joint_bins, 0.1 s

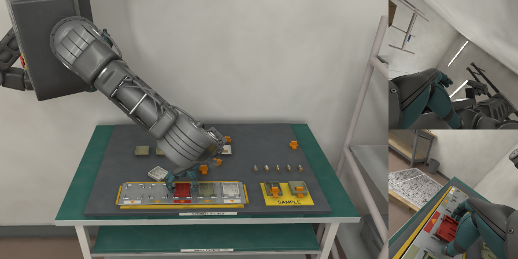R joints 39 54 -83 94 93 -74 -118, 293 -256 46, -1 -1 -100, -87 49 0, 68, tips 15 6 124, 24 88 126, 6 88 125, -10 42 59. L joints -54 13 -7 138 155 -81 13, 146 147 518, -40 -20 90, -79 57 -22, 96, tips 15 12 123, 21 -106 124, 4 -106 125, -13 -107 122. Torso joints 567. Base. Camera -119 -1053 873, 42 73 -54, 87 -50 0

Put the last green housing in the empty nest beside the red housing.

128 128 128 129 128 128 128 179 128 128 128 128 128 128 128 128 128 128 128 129 128 128 128 128 128 128 128 255 128 128 128 128 128 128 128 128 128 128 128 128 128 128 128 128
